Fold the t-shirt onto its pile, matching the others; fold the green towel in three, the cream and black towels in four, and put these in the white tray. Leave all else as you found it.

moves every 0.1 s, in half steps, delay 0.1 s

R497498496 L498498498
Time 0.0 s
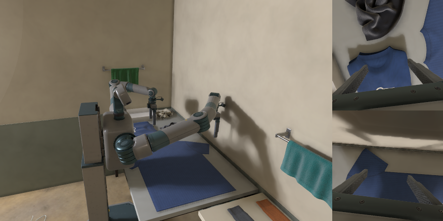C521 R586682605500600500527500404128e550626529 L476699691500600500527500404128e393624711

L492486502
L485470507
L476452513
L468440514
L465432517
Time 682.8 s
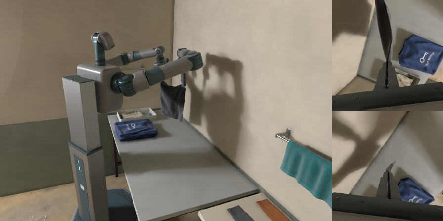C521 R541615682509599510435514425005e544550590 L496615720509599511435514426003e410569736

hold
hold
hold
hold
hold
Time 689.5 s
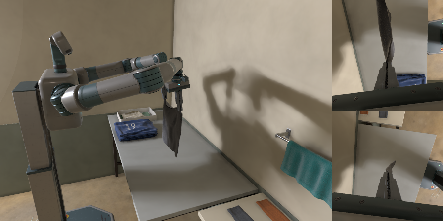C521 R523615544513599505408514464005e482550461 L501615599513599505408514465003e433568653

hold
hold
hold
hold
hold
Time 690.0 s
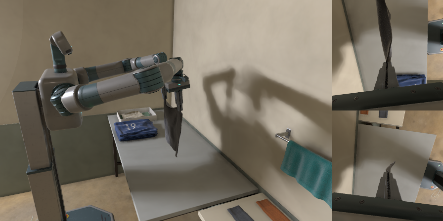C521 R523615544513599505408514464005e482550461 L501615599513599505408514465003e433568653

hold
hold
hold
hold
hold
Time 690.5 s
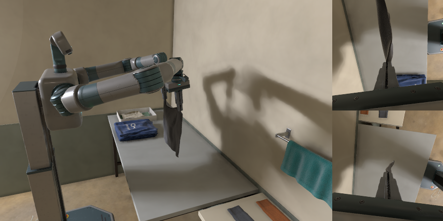C521 R523615544513599505408514464005e482550461 L501615599513599505408514465003e433568653

hold
hold
hold
hold
hold
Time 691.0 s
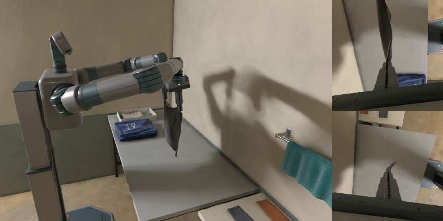C521 R523615544513599505408514464005e482550461 L501615599513599505408514465003e433568653

hold
hold
hold
hold
hold
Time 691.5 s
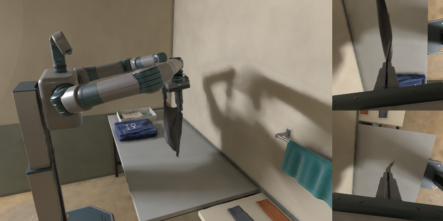C521 R523615544513599505408514464005e482550461 L501615599513599505408514465003e433568653

hold
hold
hold
hold
hold
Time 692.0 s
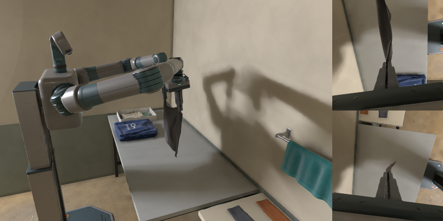C521 R523615544513599505408514464005e482550461 L501615599513599505408514465003e433568653

R491508508 L491508508
R484518513 L485518515
R479528520 L478528523
R476534525500500498500 L473534528500500498500
R471540528 L468540533
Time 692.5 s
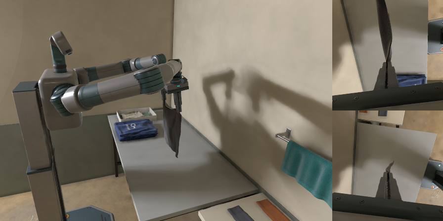C521 R521618546513599505408514464005e483551462 L499618601513599505408514465003e432570655

R467546531 L464546537
R464554533 L461552540
R460558536502500498500 L457558543500500500500
R457562539 L456562545502500498500
R455564541502500498500e515524534 L454566547
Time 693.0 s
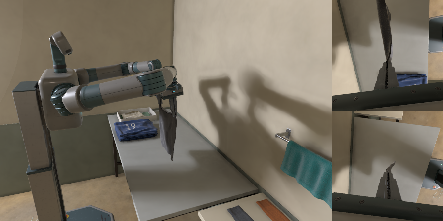C521 R515628552515599505408515464005e485554465 L493628608514599505408515464003e426577665

R457564541502500498500e513520538 L452566548502500498500
R457564539501500496500e513524538 L454564547501500496500
R458560537503500495500e513526536 L455560543501500496500
R462554534503500495500 L459556540501500496500
R467548529 L464548535502500498500
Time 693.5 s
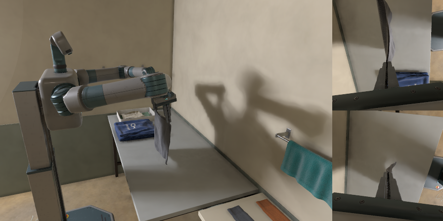C521 R507641560517598506408518464005e487558472 L484642618517598506408518464003e417586675

R470544524501500496500 L467544531502500498500
R473538519 L470536526502500498500
R477532517 L474532523502500498500
R484520511502500498500 L483520516
hold
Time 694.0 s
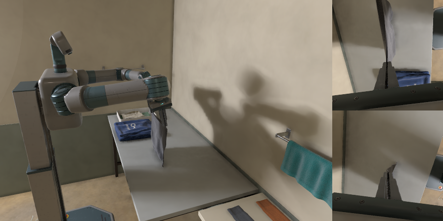C521 R501650565519598507409520464005e489562477 L478650623519598506409520464003e410591682

L494504503502500500500
R498500498
hold
hold
hold
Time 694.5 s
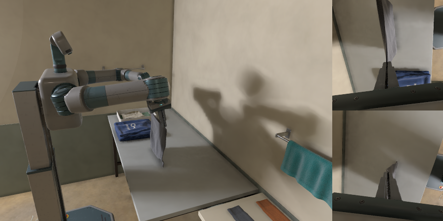C521 R501651566519598508409521464005e489563478 L478651624519598507409520464003e409592683

hold
hold
hold
hold
hold
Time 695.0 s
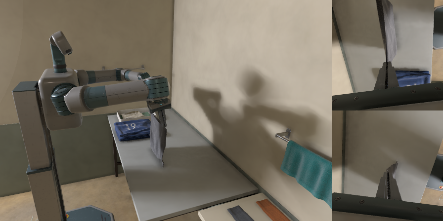C521 R501651566519598508409521464005e489563478 L478651624519598507409520464003e409592683

hold
hold
hold
hold
hold
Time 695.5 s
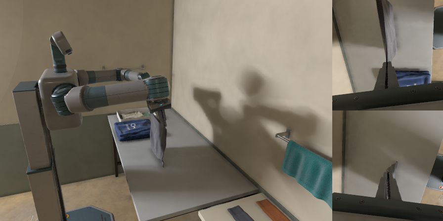C521 R501651566519598508409521464005e489563478 L478651624519598507409520464003e409592683

hold
hold
hold
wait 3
R489502494500502498500 L487502494
R477508488 L477508488502500498500
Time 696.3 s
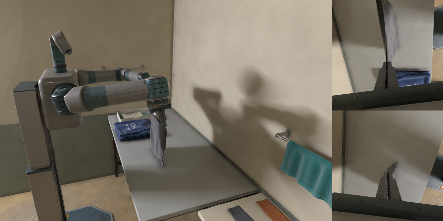C521 R501651566519598508409521464005e489563478 L478651624519598507409520464003e409592683

R466514484501502496500 L466514484503500495500e493508505
R460518483 L462518483e493508505
R458524482501500496500 L458522482503500495500
R453528480501500496500 L455526480
R451534479e502514500 L453534478502500498500
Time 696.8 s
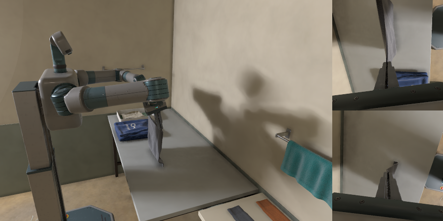C521 R494655563522597508409523465005e489565476 L471655621522597508409523465003e407594684

R447538480 L449540477
R445546478 L445548478
R441552477 L441552477
R438558475 L439558477
R436562476498502502500 L436562476498500502500
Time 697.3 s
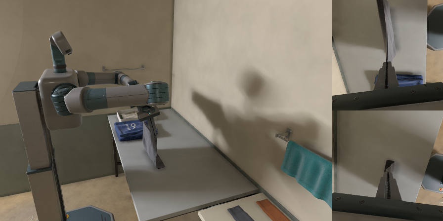C521 R484664559523597509410524465005e490569476 L461664617522597509410524465003e405599685

R434564474497502507500 L434564476499500506500
R434566474496500509500e506544511 L434566476498500509500
R436564476496500511500 L434566476496500511500
R438564475496500513500 L438564475496500511500
R441560477494500513500 L441560477494500513500
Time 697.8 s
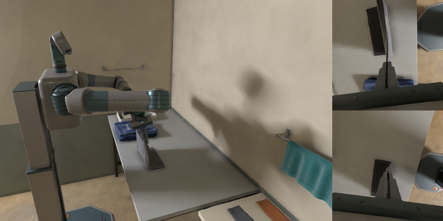C521 R471677554518598507408519465005e491578477 L449677612518598507409519464003e403609685

R443556476494500513500 L443556478495500515500
R449552479494500513500 L450552481495500515500
R453548480495502515500 L452548483495500515500
R458544484495502515500 L456544484495500515500
R461540485495500515500 L461540485494500513500
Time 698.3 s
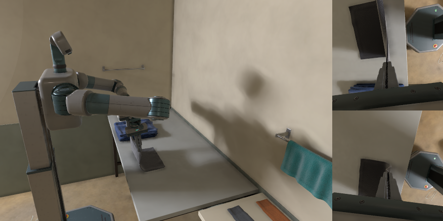C521 R460689549507600503407508464005e492589478 L438689608507600503407508463003e400618683

R462536485494500513500e499526506 L465536486494500513500
R469530486496500511500e499516506 L469532488496500511500
R478520490e499510506 L478520492
R487510494499500504500e499508504 L487510494499500504500
R493504497498500502500 Le502496502
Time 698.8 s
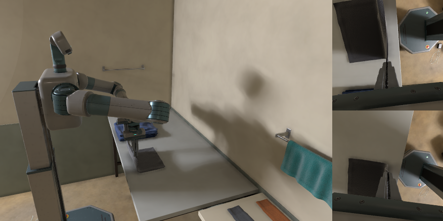C521 R455695547501600500407501464005e491592479 L433695606501600500407501463003e399621683

L496500499
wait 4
L500498498
R499498496
hold
hold
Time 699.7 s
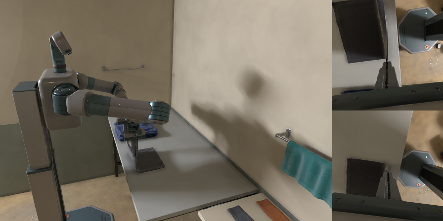C521 R455695547500600500407500464005e491593479 L432695605500600500407500463003e399621683

hold
hold
hold
R507500503498500502500 L509498502498500502500
R518500507497500505500 L517498505499500506500
R527498511497500507500 L526498509498502509500
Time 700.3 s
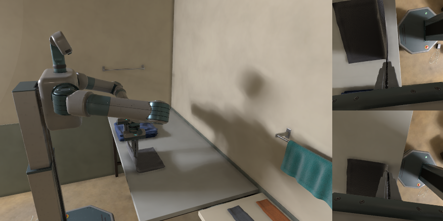C521 R456695547500600500407500464005e491593479 L433695605500600500407500463003e399621683

R531498514498500509500 L531500512498502509500
R533500514498500511500 L535500514496500509500
R538500515496500511500 L537500513496500511500
R542502516494500513500 L541500514496500513500
R546504518494500513500 L546502516494500513500
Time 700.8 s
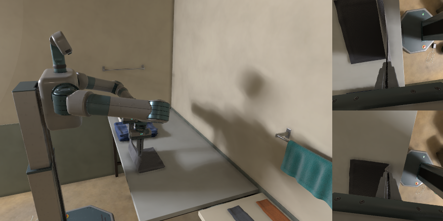C521 R463695550492600497407492464005e492591480 L441695608492600497407491464003e402619682

R550510519495500515500 L550508519493500516500
R553516520493500518500 L553514520493500518500
R555522520493500518500 L555522520493500518500
R557528522494500520500 L557528520493500518500
R557532520494500520500 L557532522493500518500
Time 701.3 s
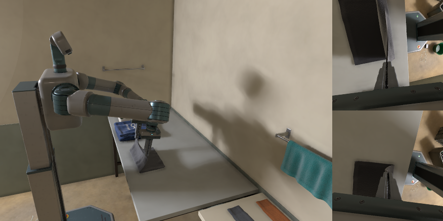C521 R473698554482598492409480465004e492593483 L451698612481598493409480465003e406619679

R555534520494500520500 L555532520494500520500
R554534518493500518500 L553534520494500520500
R550536519493500518500 L548536517493500518500
R546536516493500516500 L546538516493500516500
R541536514493500516500 L541536514494500513500
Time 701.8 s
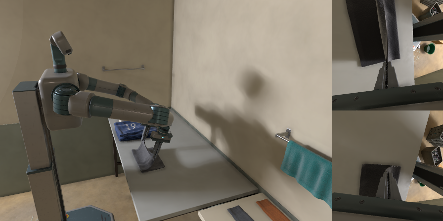C521 R485706558468594488412466466004e491602491 L462706616468594488412466466003e413622670

R537534513494500511500 L538532515496500511500
R535530512496500509500 L535530514498500509500
R531528510497500507500 L531528512497500507500
R528524509 L527526511499500506500
R526524509499500504500 L524524510
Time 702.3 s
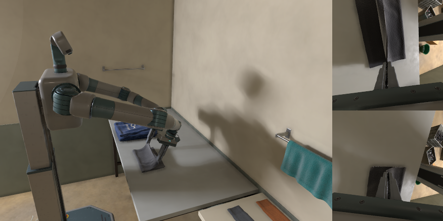C521 R492712561461591485415458467004e489610502 L470712619461591484415458467003e420626661

R522520508 L522520508501500504500
R515514505 L515512505500500502500
L507506503
hold
hold
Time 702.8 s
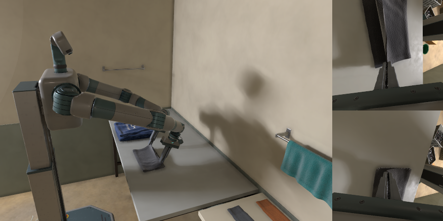C521 R496716563459590484416457467004e487614507 L474716620459590484416456467003e423627654

hold
hold
R502498500498500502500 L504498501
R507498503 L511498504
R511500506498498502500 L518502507498500502500
R513504506498498502500 L520506508
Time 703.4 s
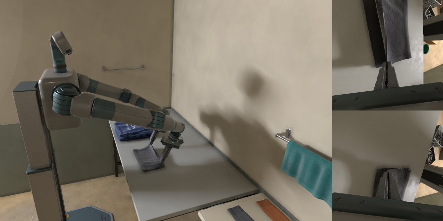C521 R497716563459590484416456468004e486615509 L475716621459590484416456467003e425627652

R509512506499498504500 L518512507498500502500
R505516503497500505500 L511516504498500502500
R498522502 L504522501
R496524499498500502500 L500524498500500502500
R493522497 L495522497500500502500
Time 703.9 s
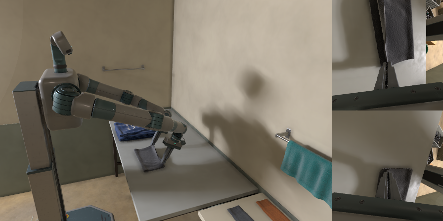C521 R499719564457588483418453468004e484618514 L478719622457589483417454468003e427628646

R491518496 L493516495
L493510495
hold
R496500499
hold
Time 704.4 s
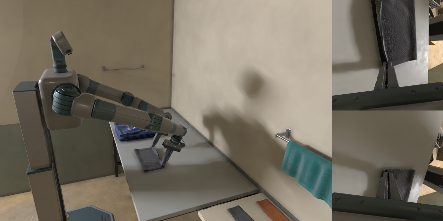C521 R498723564456588482418453468004e482621516 L478723621457589483418454468003e428630643

hold
hold
hold
hold
R496496499 L494496499
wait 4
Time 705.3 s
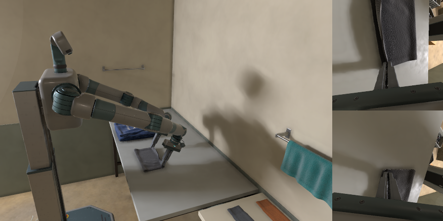C521 R498723564456588482418453468004e482621516 L477723621457589483418454468003e428630644

hold
R497498496500500500510 L498498498500500500511
R502498498503500493500 L500498500501500496500
R506500501506500489507 L504500499504500489513e495492517
R511500504507502482500e512478477 L507500503507500482500
R513500506508502480500 L511500504508500480500
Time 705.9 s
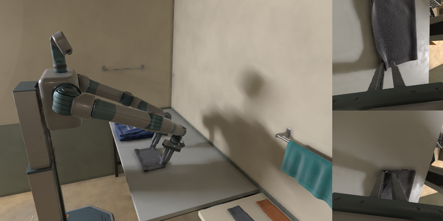C521 R499723564459589483417455467021e483620514 L478723621458589484417455467021e427630645

R520498508508502478500 L516500507508500478500
R527496511510500478505 L522498508508500476504
R529494511510498476500 L524494510508502476500
R531486510512498475504 L526486509508502476504
R528466509512496475500 L526466507508504476500
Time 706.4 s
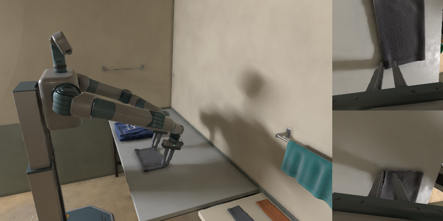C521 R503723566472595489411470465026e486615508 L482723623472596489411470466025e424628653

R525448505512492477503 L523448504507506474504
R514436497511484482500 L518440499506514478500
R500438490508476486504 L510440490503520483504
R488438478508468490500 L508442480502528487500
R477440466506464491504 L507446470500530490504
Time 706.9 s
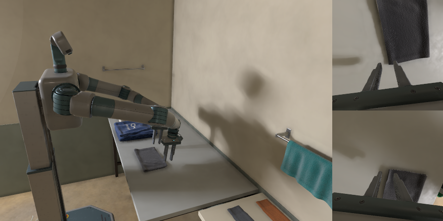C521 R507714566487599495411486457037e490605500 L486714623487599495405486471037e421622661

R467444455507460493500 L507448460500534490500e512470500
R458448451507458493504 L507452450500536490503e517472493
R456458453507456493500 L508462446500538490500
R453470458507454493500 L508470446500540490500
R454482464505452495500 L506480448500542492500
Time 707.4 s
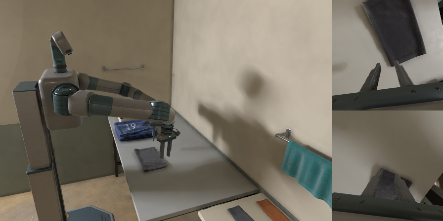C521 R502704558495600498425494434045e492595487 L488705616494600498400494493044e423617662

R455488468504452497500 L506486448499546494503
R454492474502450500500e499486482 L506488446499548496500
R454494474500450500504 L504490446500550498500
R453494476500450500500 L504490444500548498500
R452496474500450500500 L504492444500548498500
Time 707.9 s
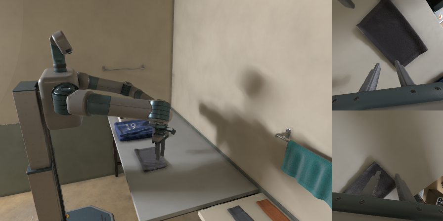C521 R493701552498600499452498412049e492590479 L490702605497600499403498525047e426614657

R457496478502450500500 L504492444500548498500
R459496479502452498500 L506492444500548498504
R462496483502452498500 L506494444500546498500
R462496485502454498503 L507496442499546496500
R465496488502456500500 L508496444499544496500
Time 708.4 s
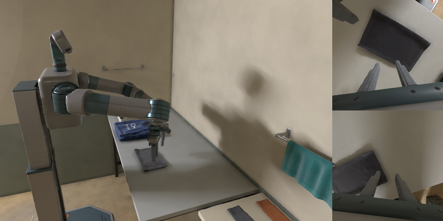C521 R484701547499600500488500401051e491589475 L492701593498600500419499558051e432614648

R468498490502458500500 L509498443500542498500
R472500493504464497500 L509498443500538502500
R475502497506472497500 L509502441503532506500
R478504500506476497500 L509504441503528506500
R478508502507480497500e500502500 L509508441503526506500
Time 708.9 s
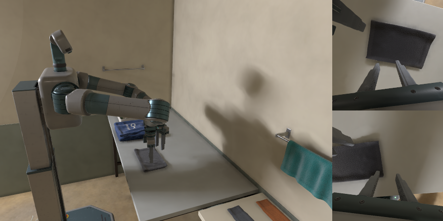C521 R479701546500600502512502401052e491589473 L494701582498600500436498576051e436614640

R479510506507480497500e500506500 L509510443503526507500e526504424
R479512508507482497500 L510512445503524507500
R481512508506484499500 L511510449503522506500
R483514507506484499500 L511510449503520506500
R483514509506486499500 L509512451503520506500
